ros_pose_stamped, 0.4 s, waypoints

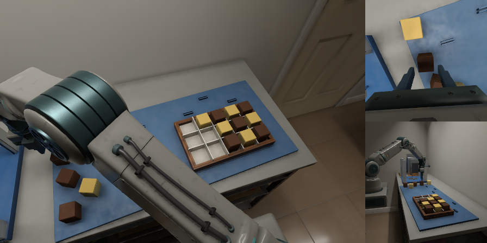R 550 424 98, 0 -1 -100, -15 -99 1, 54. Base. Camera 130 134 696, 54 -18 -82, -31 -95 1
pose: {position: {x: 0.5503, y: 0.4237, z: 0.0984}, orientation: {x: 0.997, y: -0.074, z: 0.000, w: 0.007}}
gripper: {position: 0.0539}
base: {forward: 0.0000, left: 0.0000, turn_left: 0.000}

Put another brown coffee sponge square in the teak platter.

pose: {position: {x: 0.5502, y: 0.4241, z: 0.0887}, orientation: {x: 0.997, y: -0.076, z: 0.003, w: 0.004}}
